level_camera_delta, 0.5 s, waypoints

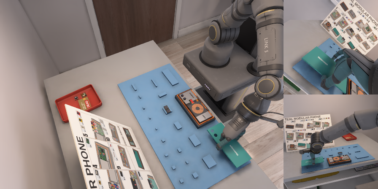R 250 625 248, 6 99 -11, -89 0 -46, 36, tips 13 6 97, 13 72 98, 5 37 53. Base. Camera 1490, -3 81 59, 100 4 0

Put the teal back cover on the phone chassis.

R469469561502500497484t501511499i501488498m500500501 B500500500
